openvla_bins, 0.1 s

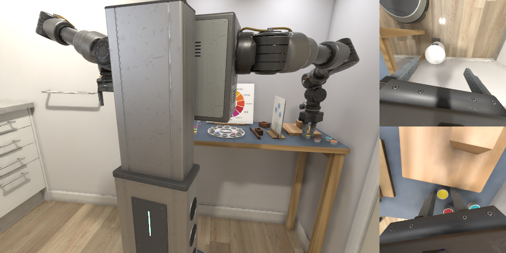R 622 41 1031, -1 96 28, 96 -7 27, 38. L -447 -125 1105, 0 96 28, -95 -9 30, 110. Base. Camera 1170, 0 -96 -28

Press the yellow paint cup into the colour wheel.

128 128 128 128 128 128 32 128 128 128 128 128 128 255 128 128 128
